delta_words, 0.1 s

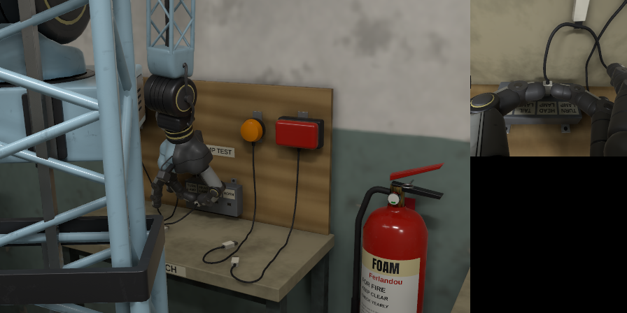R -97 452 1260, 14 94 32, -87 -4 49, 7, tips 0 -17 158, 30 95 176, 0 13 161, -30 95 176. Camera 501, -1 27 96, 100 2 0

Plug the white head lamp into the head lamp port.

R right 1 away 3 tipaway 0 close 7t500513492i500500500m500480487r500500500
